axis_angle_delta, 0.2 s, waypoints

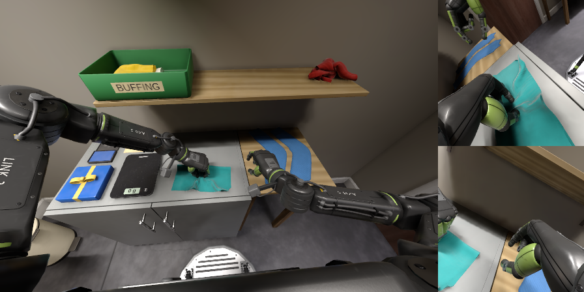R 416 -152 910, 45 23 -86, 89 0 46, 17, tips 15 24 124, 15 69 125, 6 43 74, -10 40 66, -21 39 60. L 438 46 814, 1 -1 -100, 9 100 -1, 7, tips 16 -31 123, 16 -63 124, 7 -44 67, -9 -40 59, -21 -40 54. Base. Camera 100 -7 1381, 67 -5 -74, -8 -100 0

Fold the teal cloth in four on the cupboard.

right position: 0.0 0.0 0.0; rotation: -0.98 0.17 -0.13 0.1; gripper: 1.7; thumb: 0.0 0.0 0.0; index: 0.0 0.0 0.0; middle: 0.0 0.0 -0.1; ring: 0.0 0.0 -0.1; little: 0.0 0.0 0.0
left position: 0.0 0.1 -0.3; gripper: 1.0; thumb: 0.0 0.2 0.1; index: 0.0 -0.2 0.1; middle: 0.0 0.0 -0.1; ring: 0.0 -0.1 0.1; little: 0.0 -0.1 -0.1
base: 0.0 0.0 0.0
